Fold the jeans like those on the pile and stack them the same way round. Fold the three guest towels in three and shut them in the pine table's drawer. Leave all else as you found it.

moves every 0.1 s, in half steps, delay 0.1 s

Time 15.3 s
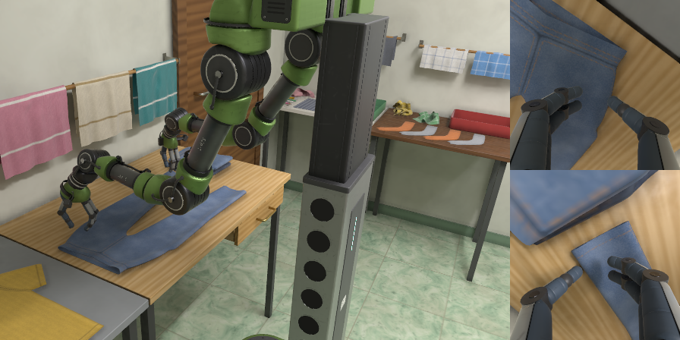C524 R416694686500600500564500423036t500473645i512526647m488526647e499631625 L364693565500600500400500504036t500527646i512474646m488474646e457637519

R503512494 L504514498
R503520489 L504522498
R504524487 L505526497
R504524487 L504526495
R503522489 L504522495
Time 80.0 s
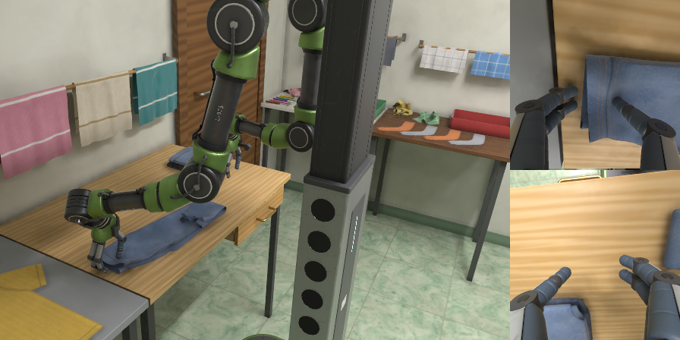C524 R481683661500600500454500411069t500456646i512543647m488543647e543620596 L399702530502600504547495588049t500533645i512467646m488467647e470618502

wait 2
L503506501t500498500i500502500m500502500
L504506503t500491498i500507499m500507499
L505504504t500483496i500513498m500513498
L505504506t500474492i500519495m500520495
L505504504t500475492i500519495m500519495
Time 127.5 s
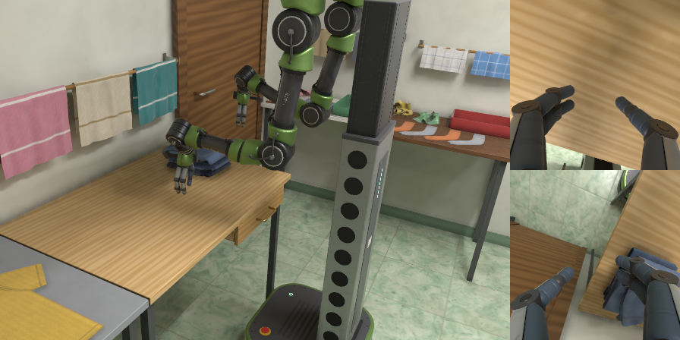C524 R486662751491600504497504400059t500461645i512537647m488537647e563631691 L439688628495600494524507597059t500539646i512463647m488463647e520632586

R464496517512522528500 L470510486481498516500
R460494519512524532500 L468508485481498519500
R456492520513524534500 L463506485478500523500
R453490522513526538500 L460506485476500524500
R451488523513524538500 L459502485475500526500
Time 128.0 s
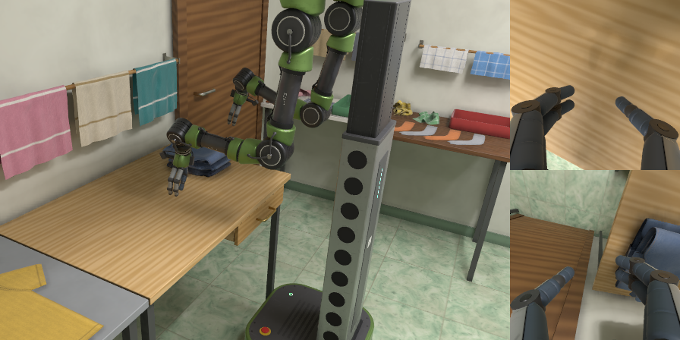C524 R478661755473595515480509402059t500461645i512537647m488537647e563631690 L432689625483597480521523595059t500539646i512463647m488463646e519632587

R451484523512524541500 L456500485475502526500
R450482521513522543500 L455494487476502528500
R452478520511522544500 L455492487476504528500
R453476518511520544500 L456488489476504528500
R455474517510520545500 L455484492476506528500
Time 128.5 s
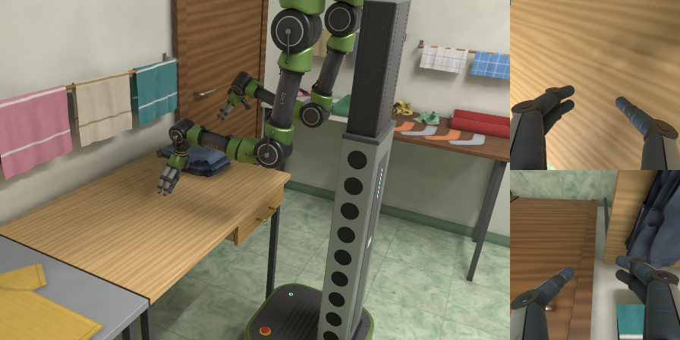C524 R467657760451583528462509408059t500461645i512537647m488537647e563631690 L423689622466587465516542589059t500539646i512463647m488463646e517632589

R455470517511518546500 L456480494477506530500
R455470514509516547500 L455476496477508530500
R456466511509514547500 L456474498477508530500
R459464508507514548500 L456470502477508530500
R460462505507512548500 L458466506478510532500
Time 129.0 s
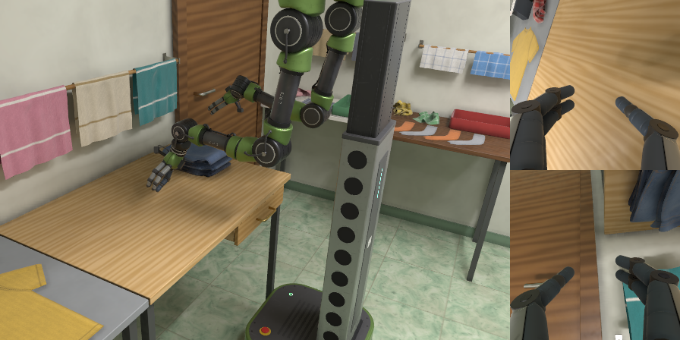C524 R457651764432562540449500414059t500461645i512537647m488537647e563631689 L413685621448572454510558581059t500539646i512463647m488463646e516631590

R461462502505510549500 L457462509476512533500
R464462501503508548500 L459458512476512533500
R465460498503508548500 L461456516476514533500
R468458494501506549500 L462452522478514532500
R469458492501504549500 L464450526479516533500
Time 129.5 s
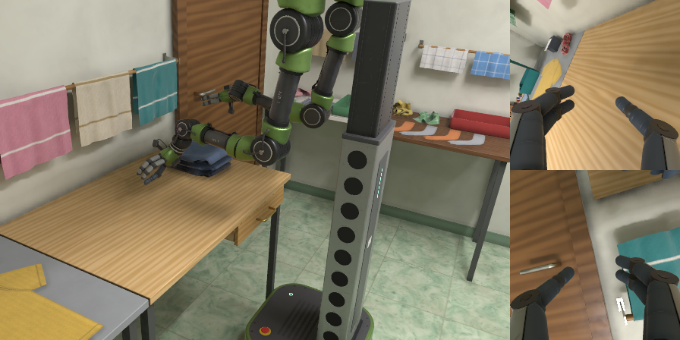C524 R449643764419536546446485417059t500461645i512537647m488537647e563631689 L404677623431551449502572570059t500539646i512463647m488463646e515631592

R472458490499502550500 L466448529479516533500
R473460487499500550500 L469446532477518534500
R476460483497500551500 L472442537476518533500
R477460482495498550500 L475440542476520533500
R480462479492496549500 L478440548479520533500
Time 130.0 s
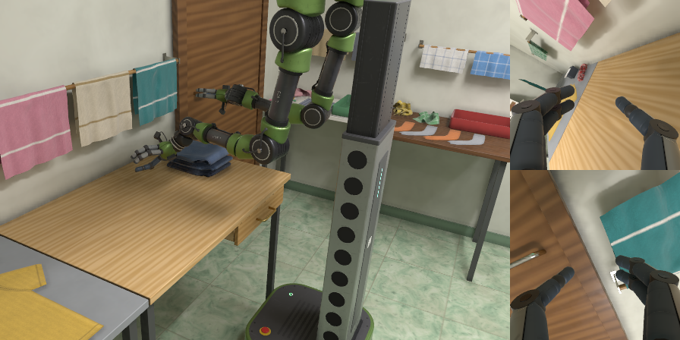C524 R443635762412507547453467418059t500461645i512537647m488537647e563631688 L397666630416526452492581558059t500539646i512463647m488463646e514631594

R482462478492494549500 L482440552479522533500
R485466476491494548500 L487438557479522533500
R487466475489492548500 L491438561478524532500
R489468474486492548500 L496438565476524533500
R490472472486490546500 L499438568476524533500
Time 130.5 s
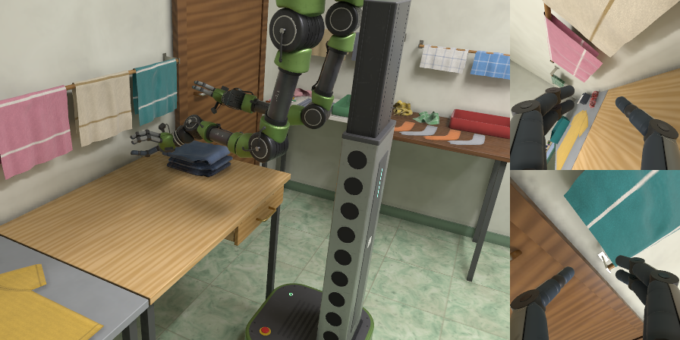C524 R439627758413480544471448419059t500461645i512537647m488537647e563631688 L393653641407500463481586548059t500539646i512463647m488463646e514630596

R491476471485488544500 L505438574479526533500
R493476470483486545500 L508438577478526532500
R494480471480486544500 L515442580478528532500
R496482471479484542500 L518442583478528532500
R496486471478484541500 L525446586478528532500
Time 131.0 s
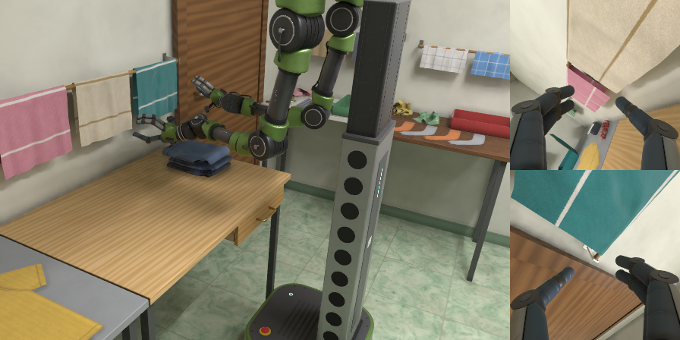C524 R437622752419459541495434425059t500461645i512537647m488537647e563631687 L394641657405474482469587539059t500539646i512463647m488463646e513630598

R499488471476484540500 L528446589476528533500
R499492471475482538500 L534450591475528531500
R499496471472482537500 L539452592477530530500
R500500473473482534500 L543458591478530527500
R499502476473482530500 L545464587478528527500
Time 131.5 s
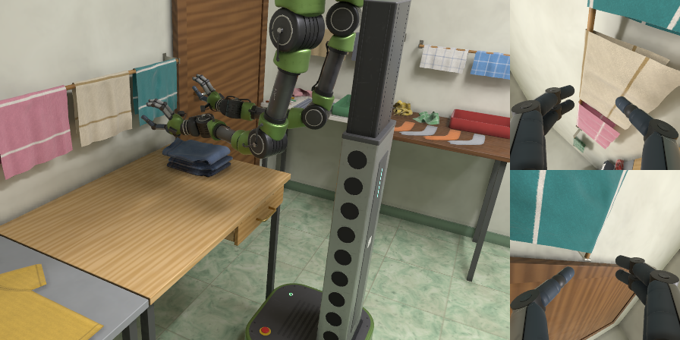C524 R436620747427445541523424439059t500461645i512537647m488537647e563631687 L400630675411454506458585532059t500539646i512463647m488463646e513630601

R500504478474482527500 L545470578479526524500
R499506480476484524500 L544474572482524523500
R500506482479486520500 L541478562483520520500
R499506485480488517500 L538482555486518516500
R500506487482490514500 L533486546487516514500
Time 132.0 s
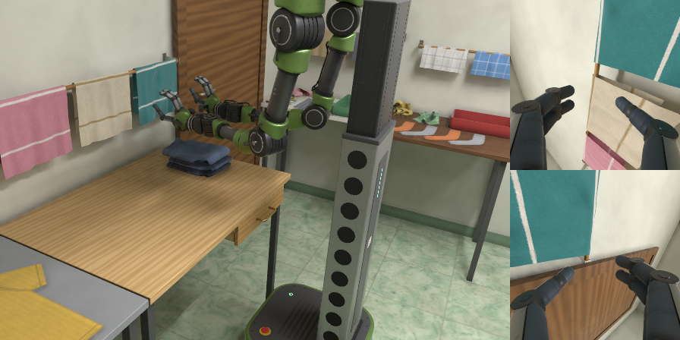C524 R436621743432440543542421456059t500461645i512537647m488537647e564631686 L408624691422443526450582529059t500539646i512463647m488463646e513629603

R499506489485492510500 L528488537490514512500
R500504491490494507500 L521492527494510510500
R501502493492494506500 L517494520495506507500
hold
R501500497
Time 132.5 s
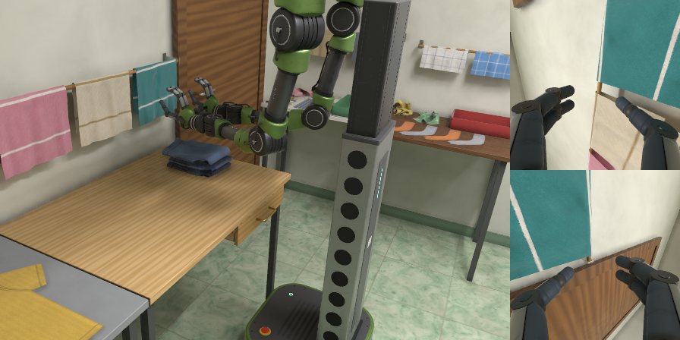C524 R436622741434440545549420465059t500461645i512537647m488537647e564631686 L413623698429440536446580528059t500539646i512463647m488463646e513629604

hold
L502498499500502500500
hold
hold
hold
